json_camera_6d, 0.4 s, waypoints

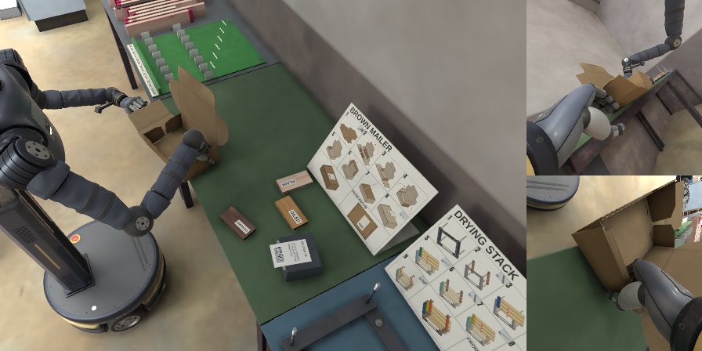R -199 -56 1449, 55 38 74, -70 -28 66, 4, tips 17 42 123, 20 62 124, 4 59 124, -13 59 122, -27 61 109. L -513 -237 1622, 68 73 9, -41 28 87, 31, tips 15 -24 125, 21 -70 126, 4 -70 125, -12 -71 122, -27 -73 109. Base. Camera 1933, 0 -61 -79
{"right": {"position": [-0.199, -0.056, 1.449], "rotation": [-0.457, 0.882, -0.112, -0.697, -0.277, 0.662], "gripper": 0.004, "thumb": [0.017, 0.042, 0.123], "index": [0.020, 0.062, 0.124], "middle": [0.004, 0.059, 0.124], "ring": [-0.013, 0.059, 0.122], "little": [-0.027, 0.061, 0.109]}, "left": {"position": [-0.513, -0.237, 1.622], "rotation": [-0.613, 0.624, -0.484, -0.407, 0.275, 0.871], "gripper": 0.031, "thumb": [0.015, -0.024, 0.125], "index": [0.021, -0.070, 0.126], "middle": [0.004, -0.070, 0.125], "ring": [-0.012, -0.071, 0.122], "little": [-0.027, -0.073, 0.109]}, "base": [0.000, 0.000, 0.000]}

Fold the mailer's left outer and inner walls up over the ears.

{"right": {"position": [-0.198, -0.049, 1.457], "rotation": [-0.464, 0.877, -0.123, -0.692, -0.272, 0.669], "gripper": 0.000, "thumb": [0.022, 0.078, 0.099], "index": [0.020, 0.043, 0.117], "middle": [0.005, 0.049, 0.120], "ring": [-0.013, 0.059, 0.122], "little": [-0.027, 0.061, 0.109]}, "left": {"position": [-0.477, -0.229, 1.583], "rotation": [-0.612, 0.626, -0.482, -0.427, 0.251, 0.868], "gripper": 0.033, "thumb": [0.015, -0.022, 0.125], "index": [0.021, -0.071, 0.126], "middle": [0.004, -0.072, 0.125], "ring": [-0.012, -0.072, 0.122], "little": [-0.027, -0.074, 0.109]}, "base": [0.000, 0.000, 0.000]}
